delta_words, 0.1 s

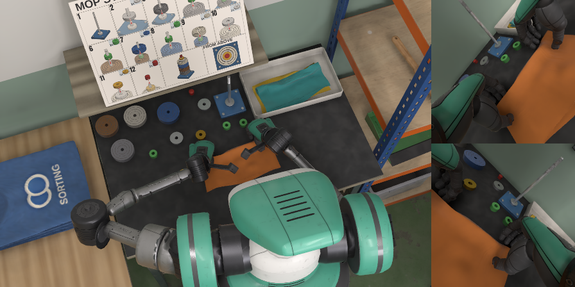R 66 1693 764, -1 100 1, -44 -1 90, 36, tips 15 19 125, 21 70 125, 4 69 126, -13 71 122, -28 74 109. L -89 1693 696, 0 100 0, -7 0 -100, 36, tips 15 -19 124, 21 -70 125, 4 -70 125, -13 -70 122, -28 -72 109. Base. Camera 1709, -4 91 41, 100 4 0

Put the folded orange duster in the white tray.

R right 2 down 1 near 2 tipaway 0 close 10t500505500i500495500m500494500r500495500l500495500 L down 2 near 3 tipaway 0 close 9t500495500i500505500m500505500r500505500l500505500 B500500500
